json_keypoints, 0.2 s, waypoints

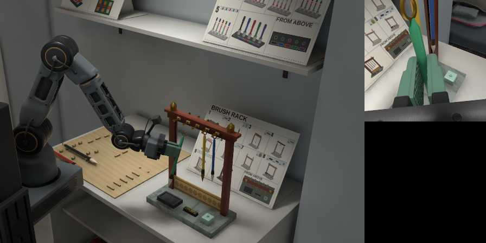R 243 -460 263, 34 -91 -24, -93 -36 8, 9. Base. Camera -915 -1003 986, 82 37 -43, 42 -91 2
{"arm": {"points": [203.1, -350.6, 290.9, 256.9, -454.8, 261.3, 229.8, -465.4, 263.8]}, "base": [0.0, 0.0, 0.000]}

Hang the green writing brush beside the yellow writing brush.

{"arm": {"points": [219.8, -365.1, 278.4, 264.6, -476.2, 266.4, 245.4, -482.2, 267.2]}}
